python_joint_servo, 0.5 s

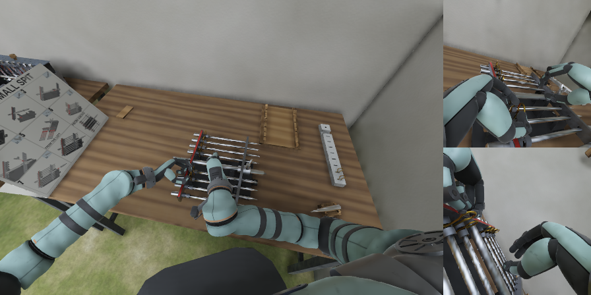R joints 20 22 -58 122 -14 -108 91, 419 -94 123, 59 -27 -76, 79 2 61, 15, tips 13 25 105, 18 53 105, 4 53 105. L joints 31 36 -46 95 113 -37 21, 418 -9 103, -40 -84 -38, -90 43 -1, 7, tips 14 -24 91, 15 -51 92, 5 -37 57. Torso joints 290. Base. Camera 109 -20 613, 60 -17 -78, -25 -97 2
right.servo_j([0.350, 0.384, -1.008, 2.133, -0.253, -1.888, 1.596])
right.gripper.move(0.015)
right.move_thumb(0.013, 0.025, 0.105)
right.move_index(0.018, 0.053, 0.105)
right.move_middle(0.004, 0.053, 0.105)
left.servo_j([0.543, 0.622, -0.802, 1.656, 1.967, -0.639, 0.361])
left.gripper.move(0.007)
left.move_thumb(0.014, -0.024, 0.091)
left.move_index(0.015, -0.051, 0.092)
left.move_middle(0.005, -0.037, 0.057)
torso.move(0.290)
base.move(0.000, 0.000, 0.000)

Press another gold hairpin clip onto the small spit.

right.move_thumb(0.013, 0.025, 0.104)
right.move_index(0.018, 0.054, 0.105)
right.move_middle(0.003, 0.054, 0.105)
left.servo_j([0.545, 0.625, -0.812, 1.655, 1.957, -0.630, 0.383])
left.gripper.move(0.005)
left.move_thumb(0.014, -0.025, 0.090)
left.move_index(0.015, -0.049, 0.092)
left.move_middle(0.005, -0.037, 0.056)
